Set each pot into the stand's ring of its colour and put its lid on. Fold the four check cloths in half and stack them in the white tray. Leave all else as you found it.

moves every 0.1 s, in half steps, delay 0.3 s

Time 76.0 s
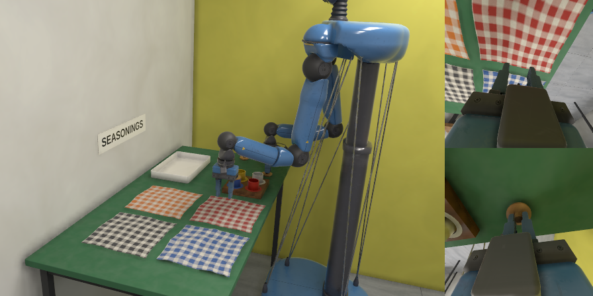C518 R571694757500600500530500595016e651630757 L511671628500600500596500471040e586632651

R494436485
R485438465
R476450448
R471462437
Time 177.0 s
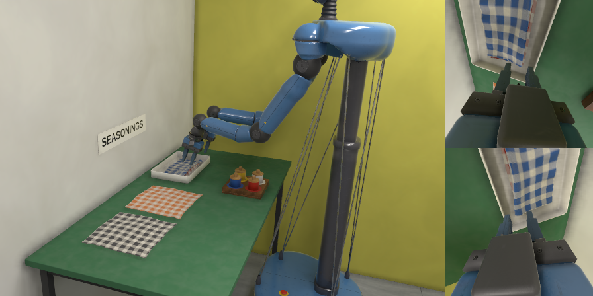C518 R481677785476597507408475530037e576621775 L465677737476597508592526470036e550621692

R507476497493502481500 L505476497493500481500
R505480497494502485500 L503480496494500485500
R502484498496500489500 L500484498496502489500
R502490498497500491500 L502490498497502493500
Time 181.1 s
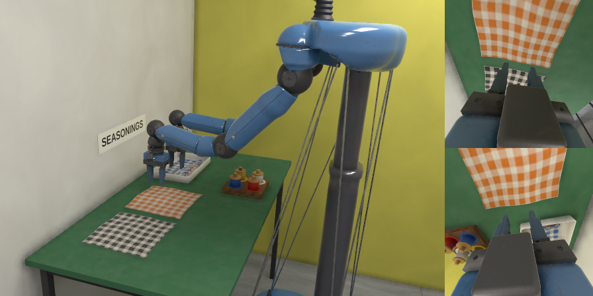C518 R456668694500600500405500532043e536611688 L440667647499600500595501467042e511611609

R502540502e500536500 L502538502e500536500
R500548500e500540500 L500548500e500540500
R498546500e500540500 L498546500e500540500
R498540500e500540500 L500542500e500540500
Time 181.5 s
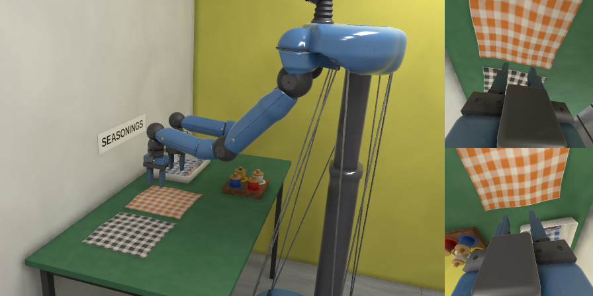C518 R456671695500600500405500532043e536614688 L440671647499600500595501467042e511614609

R500540500e500540500 L500540500e500540500
R502538500e500540500 L502538500e500540500
R502536500e500540500 L500536500e500540500
R500528500e500540500 L500528500e500540500
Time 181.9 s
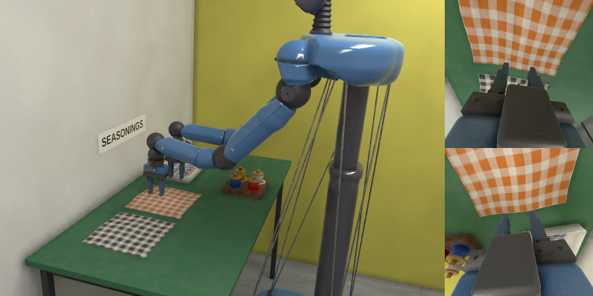C518 R456682695500600500405500532043e536622688 L440682647499600500595501467042e511623609

Re500526500 Le500526500
hold
hold
hold
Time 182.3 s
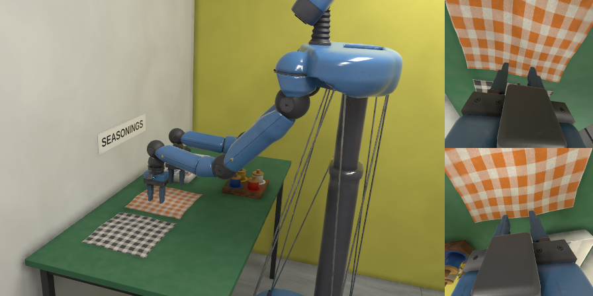C518 R456689695500600500405500533043e536631688 L440689647500600500595501467042e511632609

hold
R500504498 L500504498
R498508498 L500508498
R497514495 L499516496
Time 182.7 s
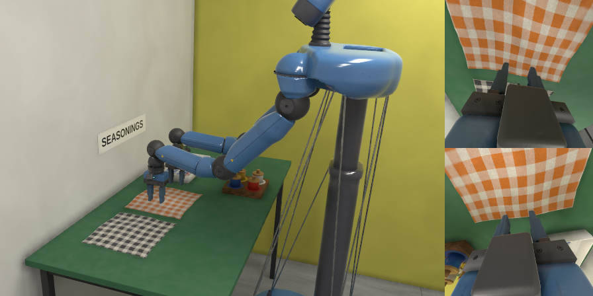C518 R456689695500600500405500533043e536632688 L440688647499600500595501467042e511633609

R497520493500498500500 L497520493500498500500
R497526493 L497526493
R495528495 L497530495
R496528497 L498528498
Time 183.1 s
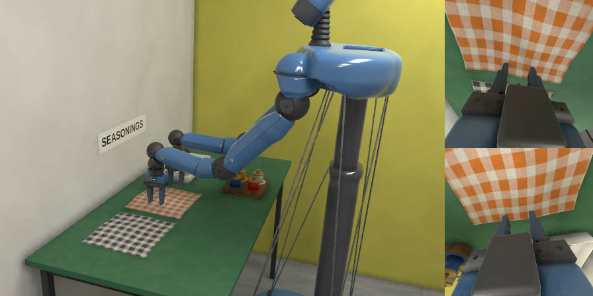C518 R456691694500600500405500532043e536632688 L440691646500600500595501468042e511633609

R500524498 L500522498500500500500
R502516498 L500516498
R502510500 L500510500
R500506500500500500497 L500506500500500500497
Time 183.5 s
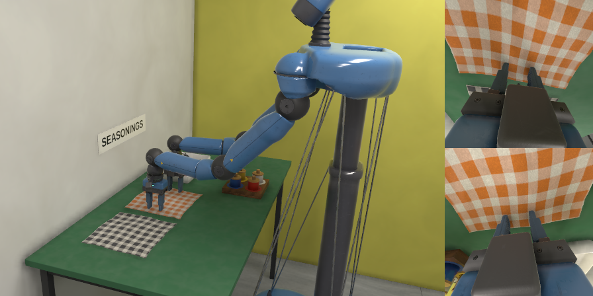C518 R455698693500600500405500532043e534631688 L439698645500600500595500468042e510632608

L500506500500500500496
L500506500500500500509
R500506500500500500509
hold
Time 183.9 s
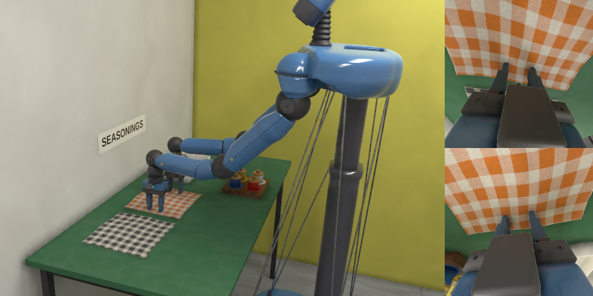C518 R455698693500600500405500532043e534631688 L439698645500600500595500468043e510632609

R500506500
hold
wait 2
R500506500500500500490 L500506500500500500490
hold
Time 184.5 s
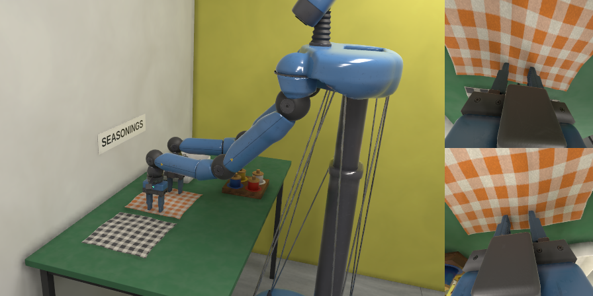C518 R455698693500600500405500532042e534631688 L439698645500600500595500468041e510632609

hold
L500506500500500500496
R500506500500500500497
hold
R498506502500500500490 L498506500500500500490
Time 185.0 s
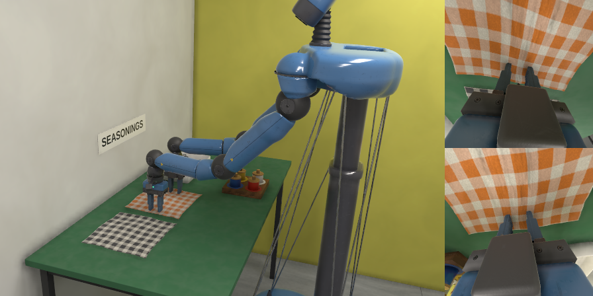C518 R455698693500600500405500532032e534631688 L439698645500600500595500468031e510632609

L498506500500500500490
R500506500500500500497 L498506500500500500496
hold
hold
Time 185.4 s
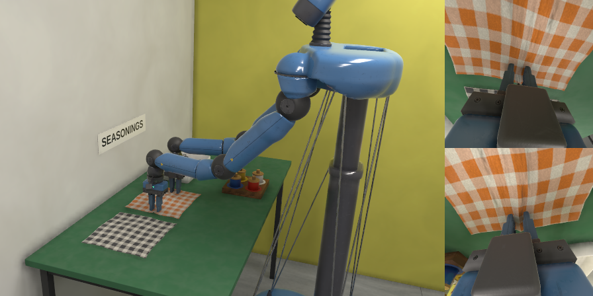C518 R455698693500600500405500532021e534631688 L439698645500600500595500468022e510632609

hold
R500506502500500500491 L500506500500500500490
R500506502500500500491 L500506500500500500490
R498506502500500500495 L498506500500500500495
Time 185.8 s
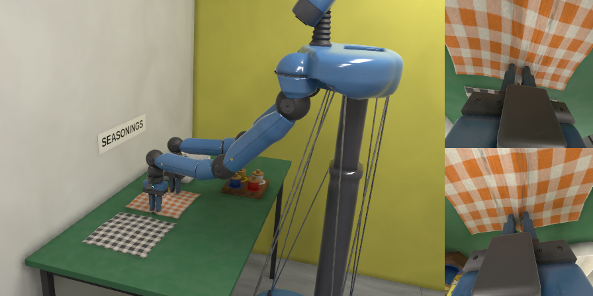C518 R455698693500600500405500532019e534631688 L439698645500600500595500468019e510632609

R498506500500500500495 L498506500500500500495
R500506500 L500506500500500500495
hold
hold
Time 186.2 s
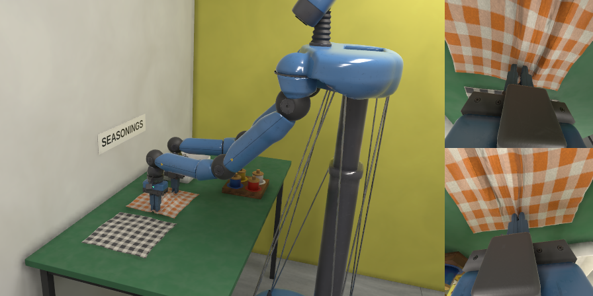C518 R455698693500600500405500532003e534631688 L439698645500600500595500468011e510632609

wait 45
L500506498500500500507
L505506497500500500514
L507506495
L509506495500500498519
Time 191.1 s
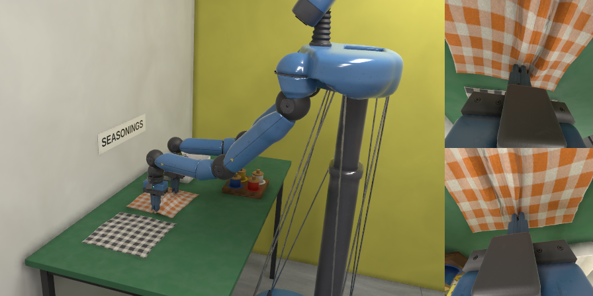C518 R455698693500600500405500532003e534631687 L440698646500600500595500468004e510632609

L511506496
L511506496498500498508
L511506496
L511506496500500500508
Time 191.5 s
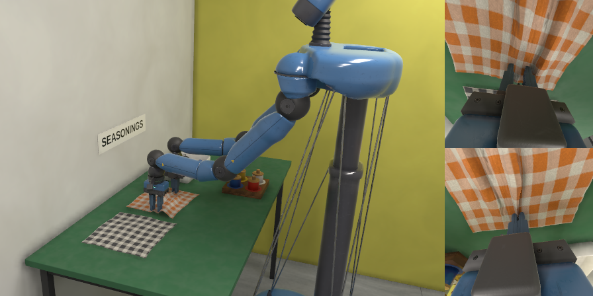C518 R455698693500600500405500532003e534631688 L441698645499600501595501469024e512634608

L511506496
L511506496
L509504497
L504502499498500498503
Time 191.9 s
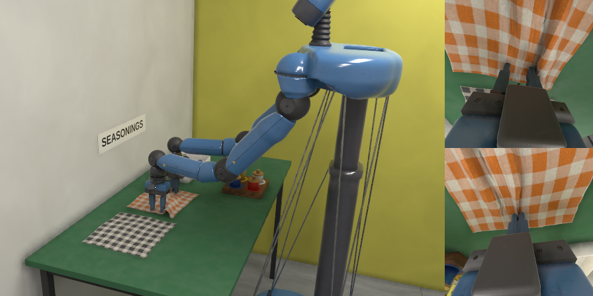C518 R455698693500600500405500532003e534631687 L442698645499600500595501469038e513635607

L500496500
L496490501
L489488504
L483492505
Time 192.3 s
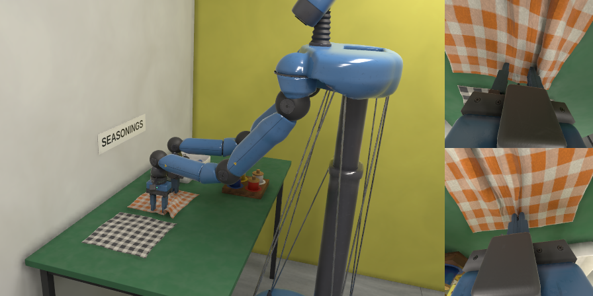C518 R455698693500600500405500532003e534631687 L443698644500600500595500469041e514636607

L481496507
L483498507
L489500504
hold
